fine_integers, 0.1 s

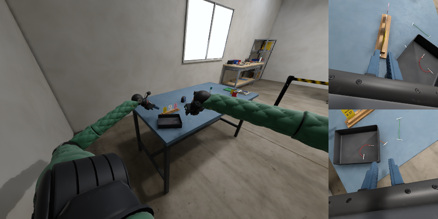R 683 457 157, 31 53 -79, 86 -50 0, 24. L 636 763 97, 81 -9 -57, -11 -99 0, 16. Camera 120 78 549, 58 66 -48, 75 -66 0
68257,45705,15696,-23413,-13485,-8002,2400,63604,76294,9694,27380,-1549,14236,1580

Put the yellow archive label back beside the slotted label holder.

68265,45714,15681,-23413,-13484,-8018,2400,60714,76615,12695,27381,-1567,14219,1580
